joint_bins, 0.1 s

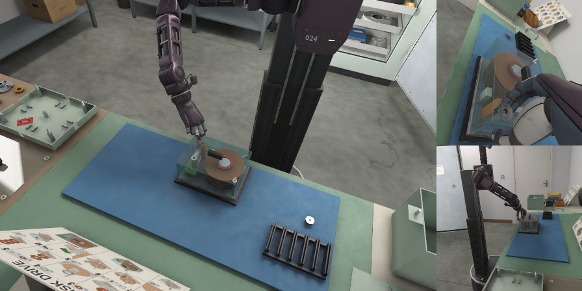R joints 72 90 -110 103 124 -28 -67, 348 -359 130, -1 0 -100, 66 75 -1, 33, tips 14 18 105, 21 64 106, 6 64 106, -9 34 55, -18 33 50. Torso joints 827. Base. Camera 995 -226 799, -67 -5 -74, -14 99 5

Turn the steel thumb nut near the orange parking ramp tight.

127 128 128 135 117 132 140 92 128 128 128 128 128 128 128 128 128 128 128 128 128 128 128 128 128 128 128
